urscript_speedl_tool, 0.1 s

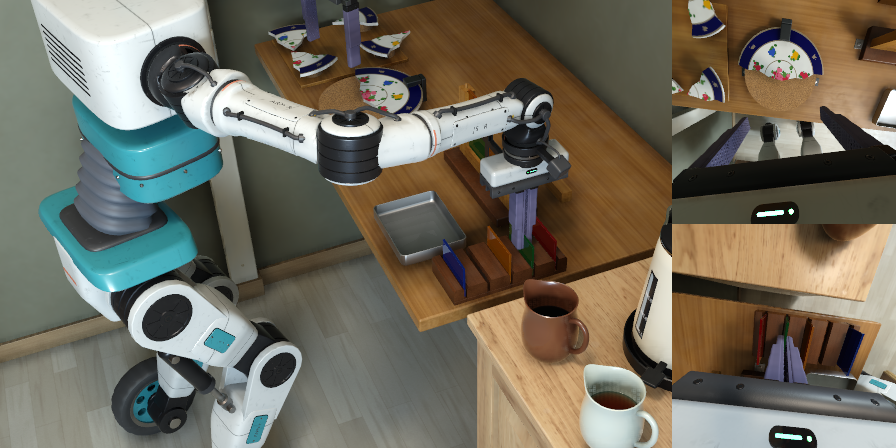R 207 1073 1259, 0 100 0, -95 0 -32, 3. L -90 948 1716, 0 100 0, 57 0 -82, 128. Base. Camera 1131, -6 63 78, 100 9 0

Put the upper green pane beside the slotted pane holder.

speedl(in_tool([0.001, 0.002, 0.006, 0.00, 0.00, 0.00]), a=5) # right
rq_move(255) # right
speedl(in_tool([0.000, 0.000, 0.000, 0.00, 0.00, 0.00]), a=5) # left
rq_move(0) # left
set_base([0.000, 0.000, 0.00])
